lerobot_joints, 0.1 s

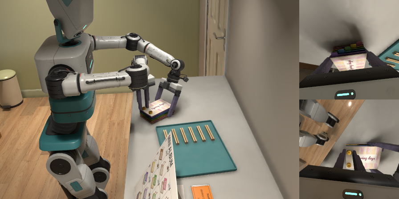R joints 90 -1 -100 89 -89 79 154, 375 82 886, 0 0 -100, 90 44 0, 29. L joints 82 24 -102 63 -65 81 69, 476 115 836, -36 -25 -90, 57 -82 0, 111. Torso joints 376. Base. Camera 387 -1418 1761, 1 87 -49, 100 -5 -6
{"right_j1.pos": 90.4, "right_j2.pos": -1.4, "right_j3.pos": -100.4, "right_j4.pos": 89.4, "right_j5.pos": -89.5, "right_j6.pos": 79.5, "right_j7.pos": 154.4, "right_grip.pos": 22, "left_j1.pos": 81.8, "left_j2.pos": 23.9, "left_j3.pos": -101.8, "left_j4.pos": 63.4, "left_j5.pos": -64.6, "left_j6.pos": 81.5, "left_j7.pos": 69.1, "left_grip.pos": 87, "t1.pos": 376.3, "forward.pos": 0.0, "left.pos": 0.0, "turn_left.pos": 0.0}

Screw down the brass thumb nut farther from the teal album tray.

{"right_j1.pos": 91.2, "right_j2.pos": -0.5, "right_j3.pos": -99.7, "right_j4.pos": 90.0, "right_j5.pos": -88.7, "right_j6.pos": 80.2, "right_j7.pos": 151.9, "right_grip.pos": 22, "left_j1.pos": 81.9, "left_j2.pos": 23.9, "left_j3.pos": -101.8, "left_j4.pos": 63.4, "left_j5.pos": -64.6, "left_j6.pos": 81.5, "left_j7.pos": 69.1, "left_grip.pos": 87, "t1.pos": 376.3, "forward.pos": 0.0, "left.pos": 0.0, "turn_left.pos": 0.0}
